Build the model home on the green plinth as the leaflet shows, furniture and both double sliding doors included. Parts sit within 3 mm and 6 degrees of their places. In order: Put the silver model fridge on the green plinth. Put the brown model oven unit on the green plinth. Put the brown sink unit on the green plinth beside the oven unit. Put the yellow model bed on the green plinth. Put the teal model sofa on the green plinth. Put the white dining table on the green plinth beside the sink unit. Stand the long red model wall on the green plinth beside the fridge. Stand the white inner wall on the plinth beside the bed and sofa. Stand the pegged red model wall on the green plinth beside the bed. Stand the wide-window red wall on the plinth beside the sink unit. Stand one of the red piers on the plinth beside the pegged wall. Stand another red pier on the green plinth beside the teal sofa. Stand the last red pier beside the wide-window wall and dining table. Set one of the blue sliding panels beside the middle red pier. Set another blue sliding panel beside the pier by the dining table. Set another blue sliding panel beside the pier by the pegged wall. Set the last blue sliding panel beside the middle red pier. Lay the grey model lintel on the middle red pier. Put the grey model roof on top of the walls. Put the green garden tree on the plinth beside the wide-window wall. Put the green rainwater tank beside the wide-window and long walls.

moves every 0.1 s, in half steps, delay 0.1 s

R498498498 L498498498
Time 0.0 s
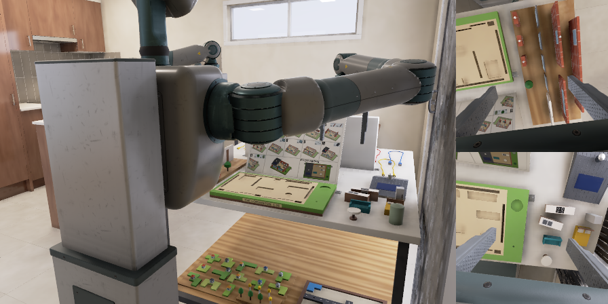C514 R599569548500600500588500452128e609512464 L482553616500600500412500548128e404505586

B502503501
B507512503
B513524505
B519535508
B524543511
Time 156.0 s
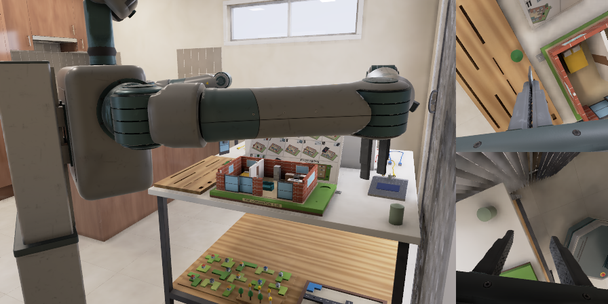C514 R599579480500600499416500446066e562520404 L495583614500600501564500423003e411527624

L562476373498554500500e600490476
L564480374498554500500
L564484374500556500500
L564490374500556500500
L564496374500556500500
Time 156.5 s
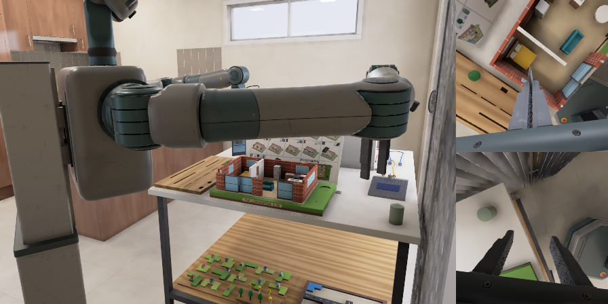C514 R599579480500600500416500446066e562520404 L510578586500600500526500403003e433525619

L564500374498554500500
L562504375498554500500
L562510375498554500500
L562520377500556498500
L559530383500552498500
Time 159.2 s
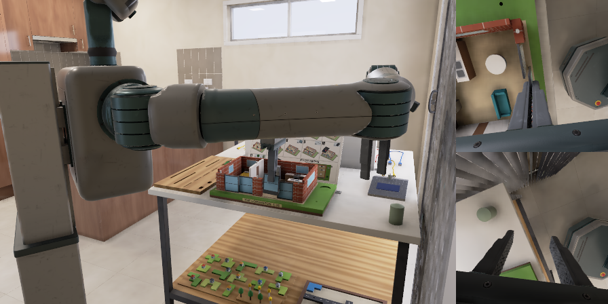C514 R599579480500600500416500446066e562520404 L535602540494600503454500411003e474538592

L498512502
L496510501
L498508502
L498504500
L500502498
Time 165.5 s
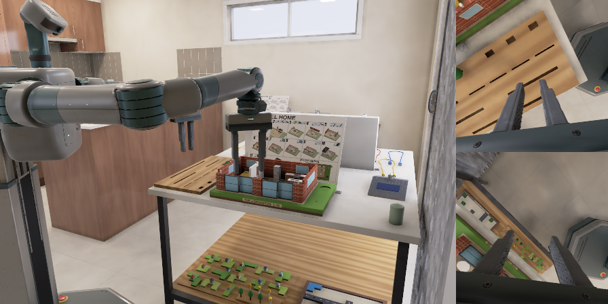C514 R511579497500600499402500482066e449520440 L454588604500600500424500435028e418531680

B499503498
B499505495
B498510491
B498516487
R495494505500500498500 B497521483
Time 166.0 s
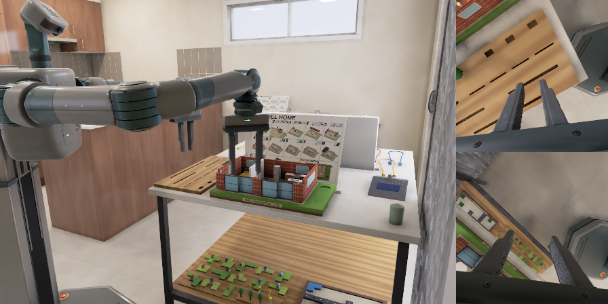C514 R509580496499600500401499484066e445520441 L454588604500600501422500437028e419531682

B496526478
B495530474
B494535470
B494539467
B494543463
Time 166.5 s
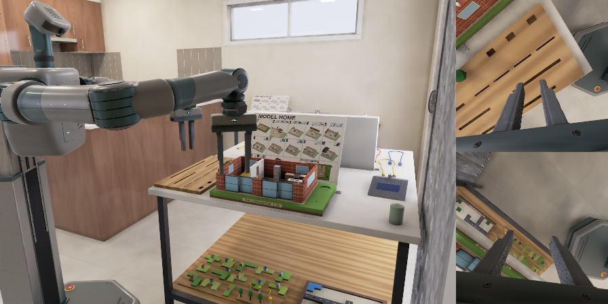C514 R500579495500600500400500493066e431521446 L454588608500600500417500444028e427531688

B494547459
B493551456
B492554454
B492557451
B492560448
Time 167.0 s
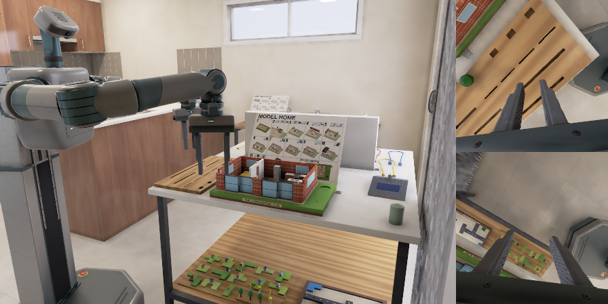C514 R484579495500600500400500509066e408521457 L457588614500600500409500458028e443531697

B492563446
B492566444
B492568442
B491569440
B491571439
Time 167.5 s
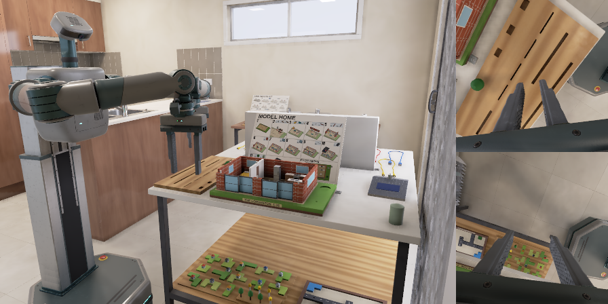C514 R463579498500600500405500530066e380521477 L461588620500600500402500478028e465531704

B491572439
B492572438
B492572438
B491573438
B491573438
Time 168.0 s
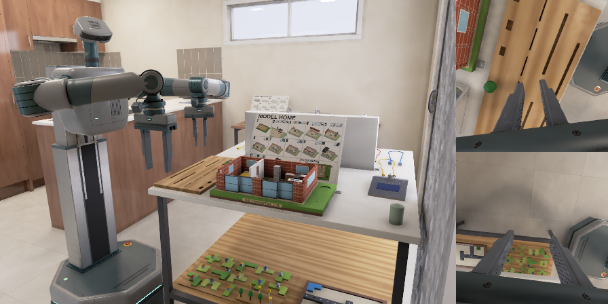C514 R441579507500600500414500551066e356521506 L468588626500600500400500502028e492531707

B491572438
B491570439
B491569441
B492568442
B492566444
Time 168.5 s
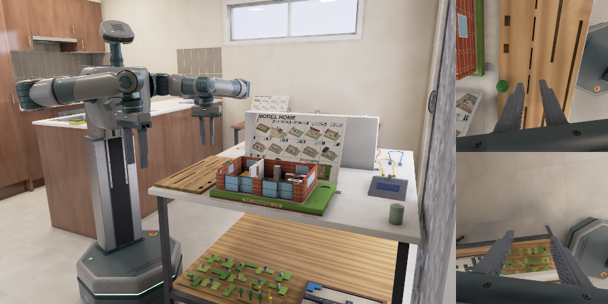C514 R421579522500600500429500570066e338521540 L476588630500600500403500525028e517531703

B492563446
B492560448
B493557450
B493554453
B493550457
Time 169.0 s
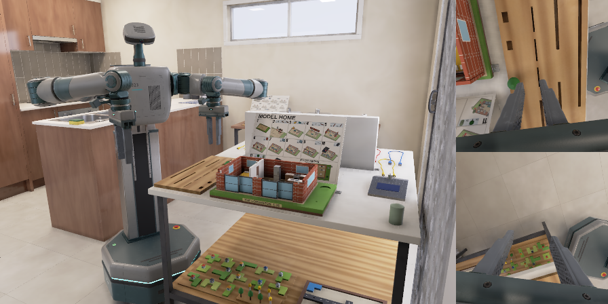C514 R408579537500600500445500583066e330521572 L483588632500600500410500544028e539531695

B493547460
B494543463
B494539467
B495534471
B495529474
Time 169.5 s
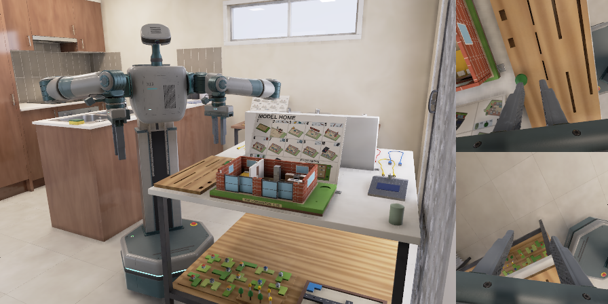C514 R400579550500600500458500591066e328521597 L489588633500600500418500557028e554531686

B496525478
B497520483
B498515487
B498511491
B499506495
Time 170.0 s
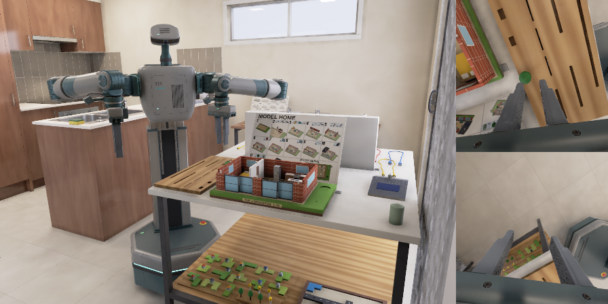C514 R397579557500600500465500594066e329521609 L492588632500600500423500564028e560531681

hold
hold
hold
hold
hold
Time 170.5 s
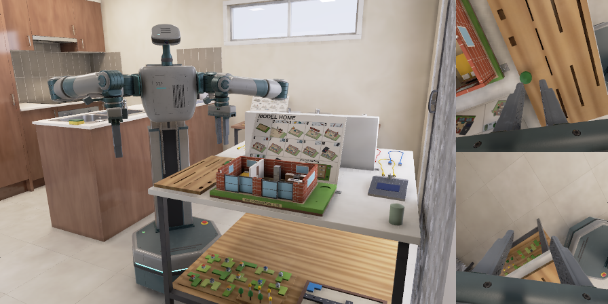C514 R396579557500600500466500594066e329521610 L492588632500600500423500564028e561531680

L503470505500500500510
L509440506
L524404513
L544388525500498500500e526422535
L568386537500496500500e541412563
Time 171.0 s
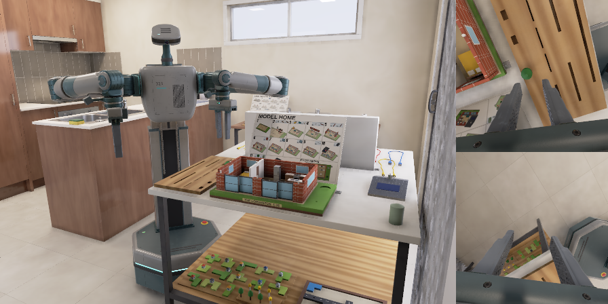C514 R396579558500600500466500594066e329521610 L494579633500600500423500564038e562526681

L589398547500494500500
L606416554e553444599
L615430558500494500500e552456612
L623446562e549472617
L626458564502494500500
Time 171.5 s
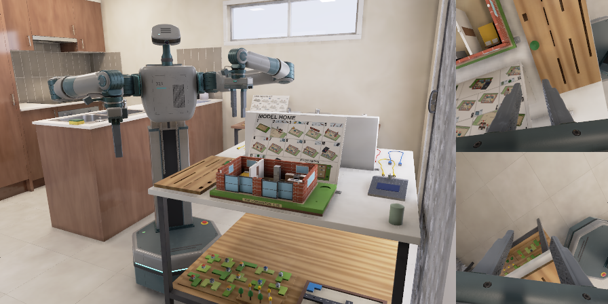C514 R396579558500600500466500594066e329521610 L514557643500600499421500562038e573510701

L628468565502494498500
L630476565500492498500
L630486565500494498500
L630492565500494498500
L630498565500494498500
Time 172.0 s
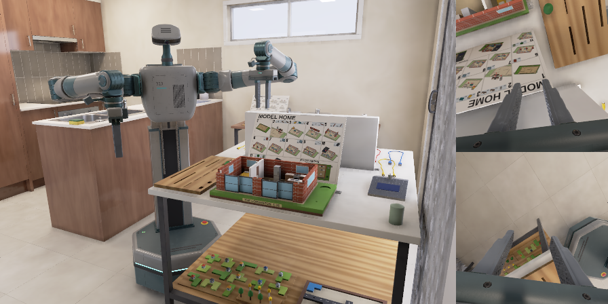C514 R396579558500600500466500594066e329521610 L543551658500600500418500558038e582511729

L630502565500494498500
L630508565500494498500
L630512565500494498500
L630518565500494498500
L628522565500494498500
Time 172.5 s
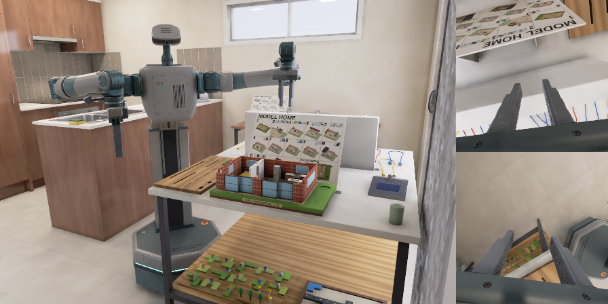C514 R396579558500600500466500594066e329521610 L574552672499600500416500554038e584517751

L626526564500494498500
L627532562500494498500
L625536562500494498500
L625542562500494498500
L623548560501494496500
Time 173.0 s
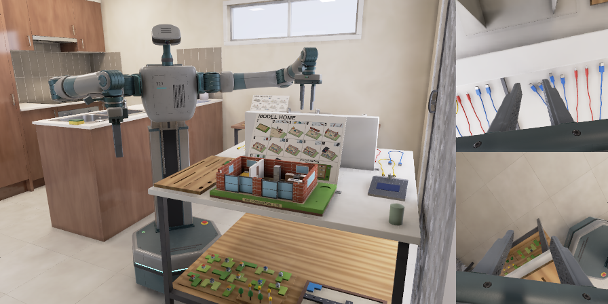C514 R396579558500600500466500594066e329521610 L603559687499600500413499550038e582520765

L620554557501494496500
L616562556501494496500
L614570554498494498500
L606584551498494498500
L597594545
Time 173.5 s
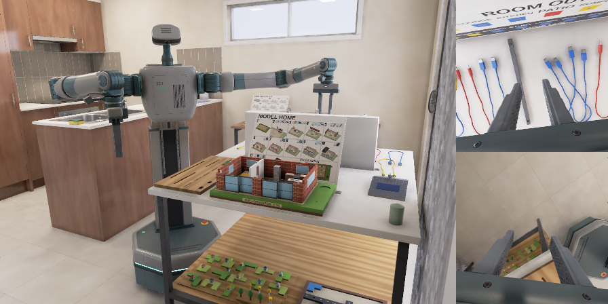C514 R396579558500600500466500594066e329521610 L630572701499600500411499545038e582522768

L577608537501496496500
L556616525
L530612514
L511602504
L500592500
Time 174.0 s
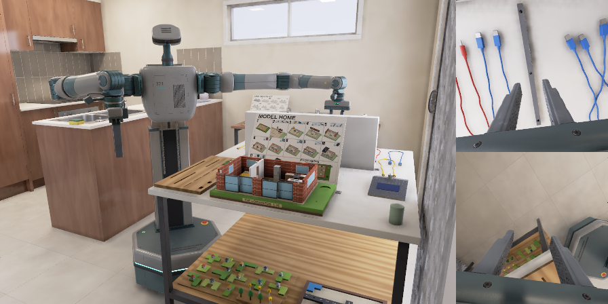C514 R396579558500600500466500594066e329521610 L647599709499600500410499543038e583526764

L498588500
L498578500e504512478
L498564500e504510476
L498536500
L498514502
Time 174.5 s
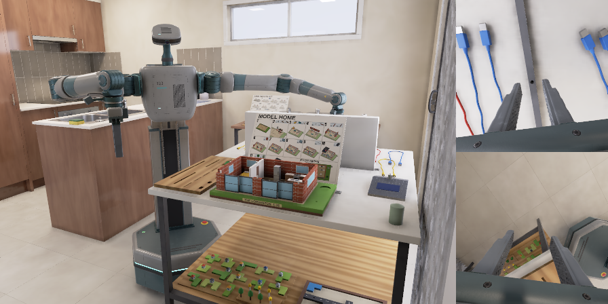C514 R396579558500600500466500594066e329520610 L647616709500600500410500543038e583528761

hold
hold
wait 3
L496496499
L494496499
L494496499
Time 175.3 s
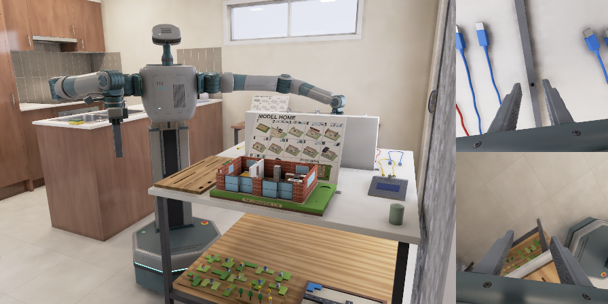C514 R396579558500600500466500594066e329521610 L647618709500600500410500543038e583528760

hold
hold
L498506502
L497518504500498500500
L497526504
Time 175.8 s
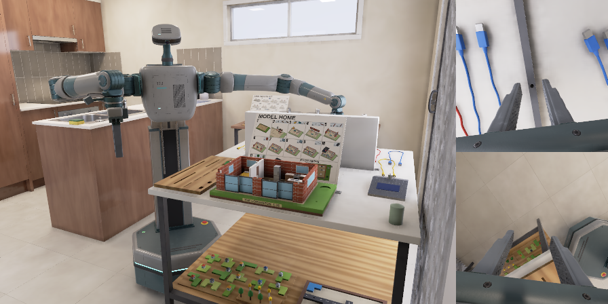C514 R396579558500600500466500594066e329521610 L647619708500600500410500543038e583528760

L500524502
L498514502
hold
L498500502
hold
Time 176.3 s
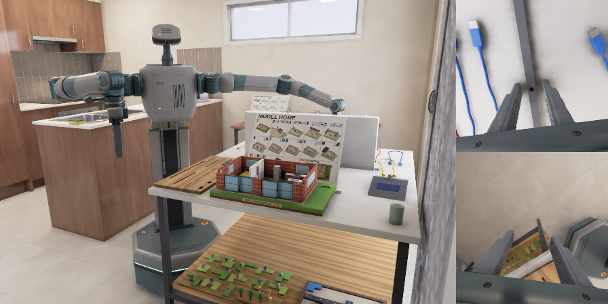C514 R396579558500600500466500594066e329521610 L647624709500600500409500542038e583529759

hold
R497498528 L498496502500500500470
R496494556 L498492502
R492488594 L498470502
R490482618 L498444502
R489478634 L496422501
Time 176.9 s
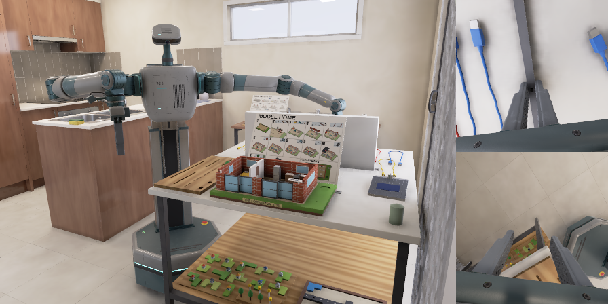C514 R396578566500600499466501594066e324521612 L647622709500600500409500542014e583529759

R490480639 L498410502
R490488639 L498408502
R492498631 L498408500
R494516599e477502512 L498408500
R494528564e489508506 L498406502e500490498
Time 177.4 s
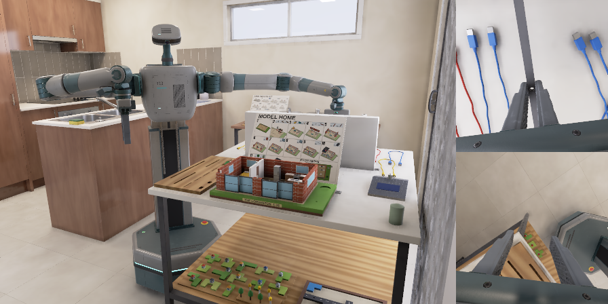C514 R394575596500600498466502594066e312520617 L647604709500600500409500542014e583525764

R496524532 L498406502e500488498
L498406502
L496406501
L496408501
L498408502
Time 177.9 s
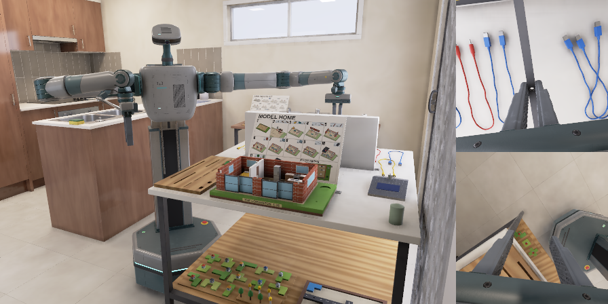C514 R394579604500600499466500594066e310521618 L647583709500600500409500542014e582523764

L498408502
L498406502
L496406501
L488408498
L478412496
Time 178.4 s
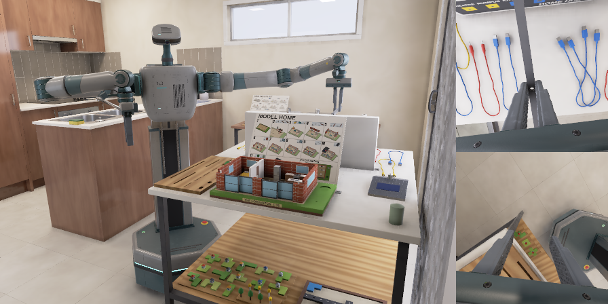C514 R394579604500600500466500594066e310521618 L647560709500600500409500542014e583518758

L465434489e498482491
L457458488e497484507
L452476485e495486517
L452480485e495488517
L450482484e495490517
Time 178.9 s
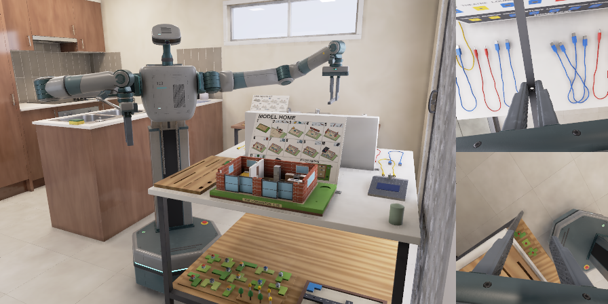C514 R394579604500600500466500594066e310521618 L640549706500600500409500542014e583516759

L448482484e495488515
L443482481e495488515
L439484480e495488515
L437484480e495488513
L431484477e496488511
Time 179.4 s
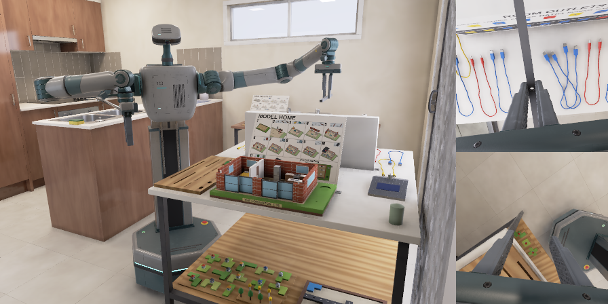C514 R394579604500600500466500594066e310521618 L629545702500600500409500542014e582513764

L408482468e496484509
L384480458e497484506
L366480453e498486498
L361482451e500486488
L359486451e502486476
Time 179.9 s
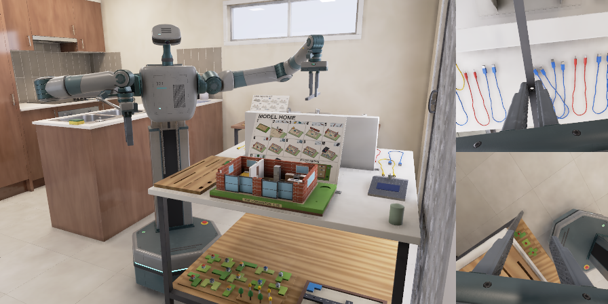C514 R394579604500600500466500594066e310521618 L607542693501600500409501542014e581511766

L359486449e502478466
L359488449
L357490449
L357492449
L357494449
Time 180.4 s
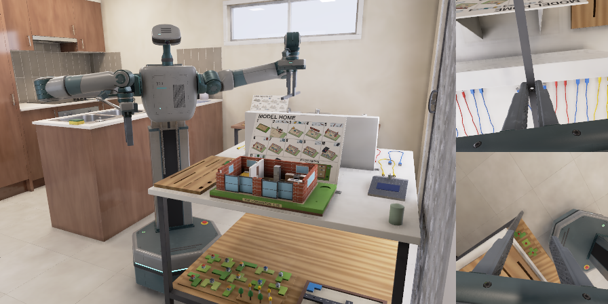C514 R394579604500600500466500594066e310521618 L576540681501600500409501542014e582506759

L357498449e488432437
L357500449e483426430
L357502447e478424421
L359506447e472428409
L361514447e467434404
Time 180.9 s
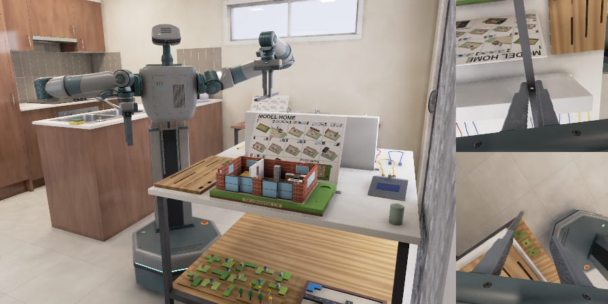C514 R394579604500600500466500594066e310521618 L545540670501600501409501542014e579491745

L368522453e463442404
L395530462
L428532474
L462524487
hold
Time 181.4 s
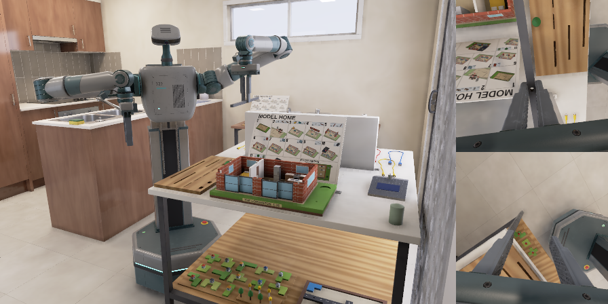C514 R393579604500600500466500594066e310521618 L519546660501600501409500542014e572479725

hold
hold
hold
hold
hold
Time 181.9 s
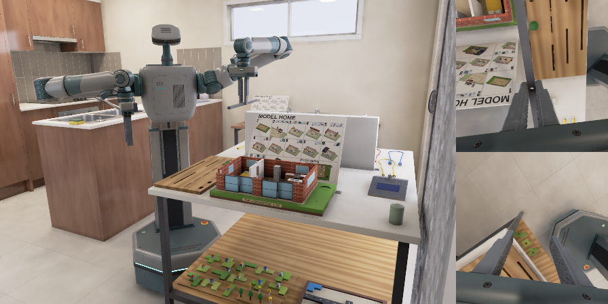C514 R394579604500600500466500594066e310521618 L518547659500600500409500542014e572479725

R500500502
R502500502 L500500502
hold
hold
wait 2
B501496502
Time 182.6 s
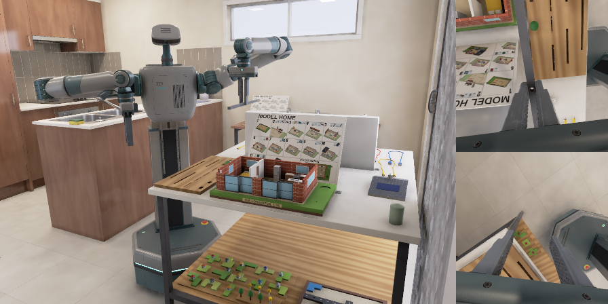C514 R394579604500600500466500594066e310521618 L518547659500600500409500542014e572479725

B503490505
B506482509
B508475512
B510467516
B512461519
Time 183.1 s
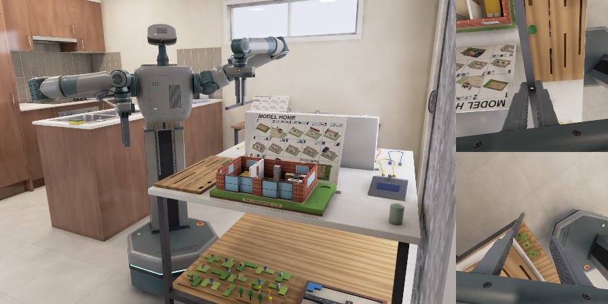C514 R390579597500600500462500593066e306522608 L512547657500600500408500539014e563479724

B514456522
B516451524
B517446527
B519443529
B520439531
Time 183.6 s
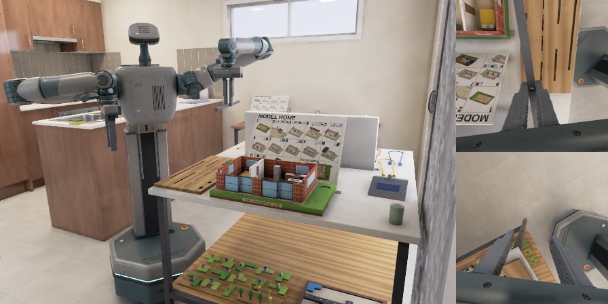C514 R382579581500600500454500589066e298521587 L498547651500600500405500531014e546479723

B521436532
B521435533
B522434533
B522433533
B522434533
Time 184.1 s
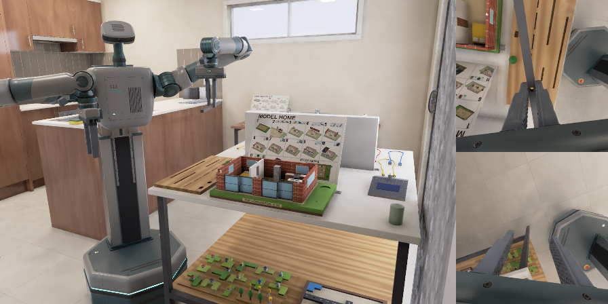C514 R372579556500600500444500583066e289521552 L479547639500600500402500518014e518479717

B521436532
B521438531
B519441530
B518445528
B516450525
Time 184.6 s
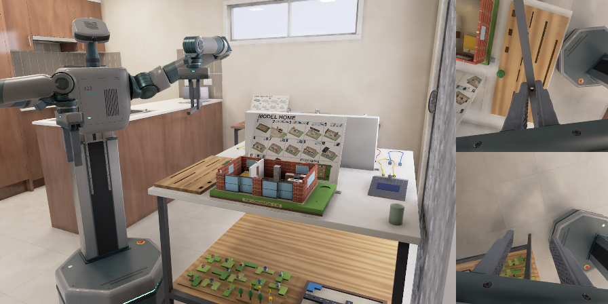C514 R366580530500600500434500575066e284521516 L462547626500600500400500506014e491479708

B515454523
B513460520
B511466517
B508473514
B506480510
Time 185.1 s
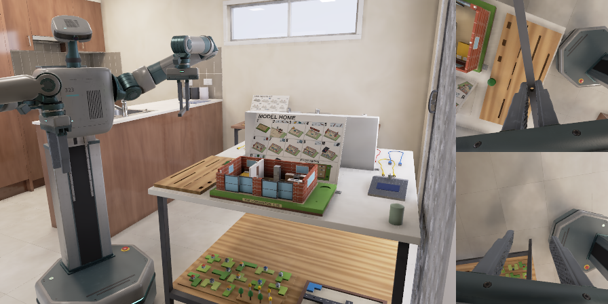C514 R364580512500600500428500569066e283521489 L451547616500600500400500498014e471479699

B504487506
B502494503
B501497503
B502496506
B505491512
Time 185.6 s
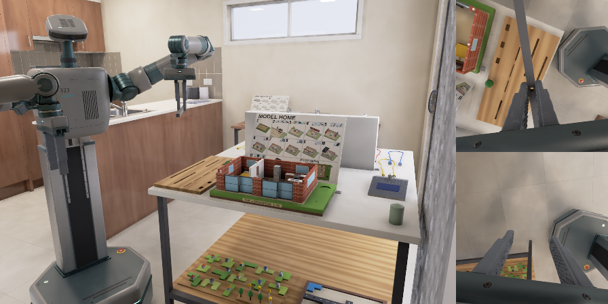C514 R364579510500600500427500568066e283521485 L450547615500600500400500497014e468479698

B508486518
B510482523
B512479528
B515475533
B517472538
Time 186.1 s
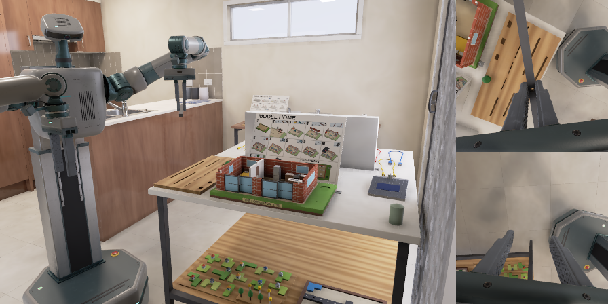C514 R372579504500600500421500562066e293522474 L449547616500600500401500488014e461479700

B519469543
B522465547
B524461552
B526459556
B527456560
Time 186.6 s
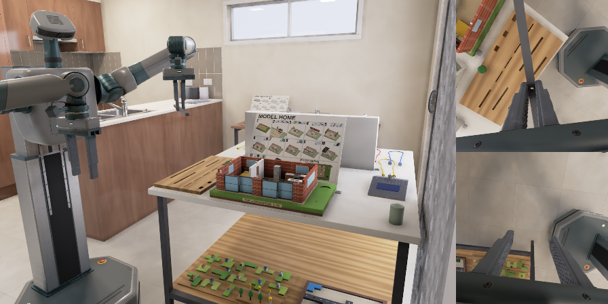C514 R392579494500600500412500547066e318521451 L447547618500600500405500470014e445479703

B529453564
B531451568
B533449570
B535447573
B536445576
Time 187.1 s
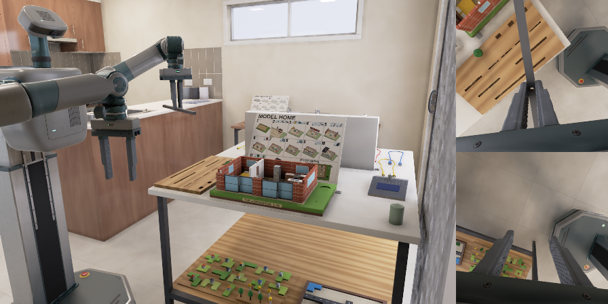C514 R422579487500600500403500523066e360521427 L444547621500600500415500447014e421479703

B537444578
B538442580
B539441582
B539440583
B540440583
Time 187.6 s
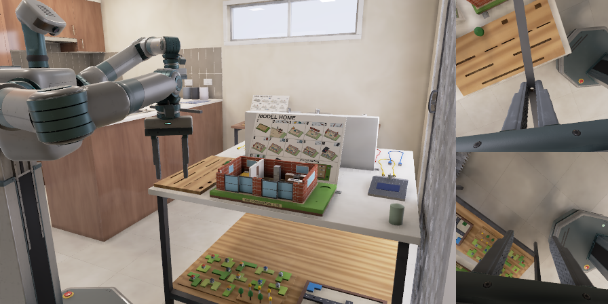C514 R460579489500600500400500492066e418522413 L440547623500600500435500424014e393479694

B540439584
B540439585
B540439585
B540440584
B539441583
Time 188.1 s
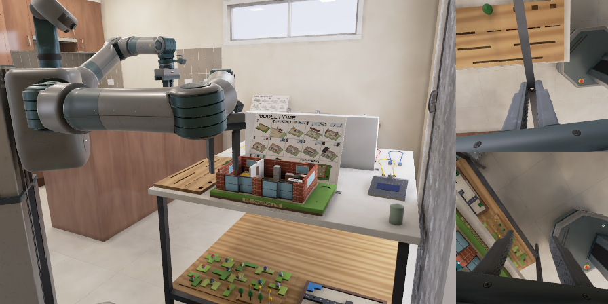C514 R497579503500600500408500460066e482522417 L435547623500600500463500407014e368479676

B539441581
B538442580
B537444578
B536445576
B534446573
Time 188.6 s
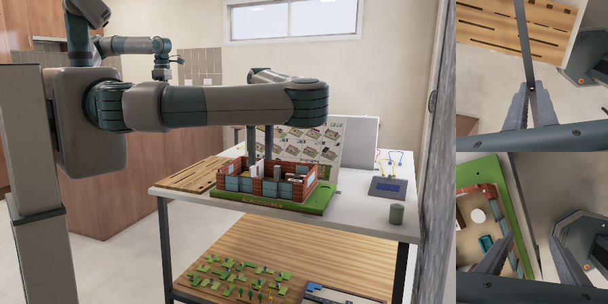C514 R526579526500600500425500434066e538521441 L430547622500600500494500400014e350479652

B533449571
B531451568
B530453564
B528456560
B526459556
